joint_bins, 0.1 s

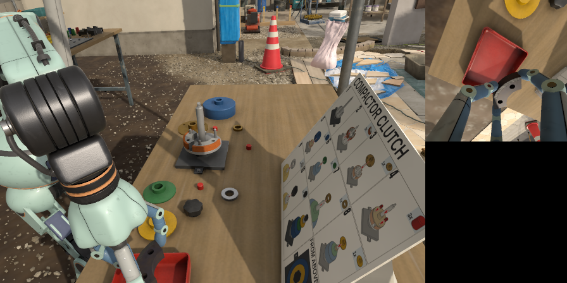R joints 29 56 34 10 77 -52, 609 -323 118, 10 4 -99, 92 37 11, 56, tips 0 -4 145, 44 26 147, -45 27 147. Torso joints 216. Base. Camera 838 -500 480, -38 76 -52, 91 41 -6

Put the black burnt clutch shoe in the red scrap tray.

128 128 131 129 124 124 73 128 128 128 128 128 128 128 128 128 128 128 128 128
